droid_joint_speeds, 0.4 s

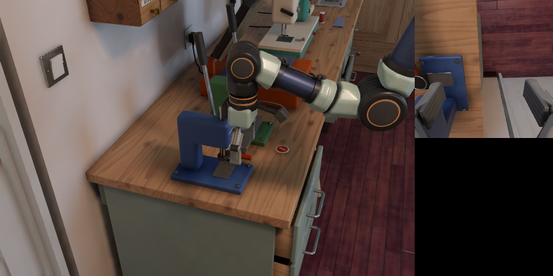R joints -14 10 104 0 -114 14, 380 97 209, 0 0 -100, 0 100 0, 96. Torso joints 430. Base. Camera 122 926 830, 32 -77 -56, -93 -36 -4

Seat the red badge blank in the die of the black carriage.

[0.15, -0.13, 0.08, -0.01, 0.12, -0.16, 0.06, 0.000, 0.000, 0.000, 0.000]
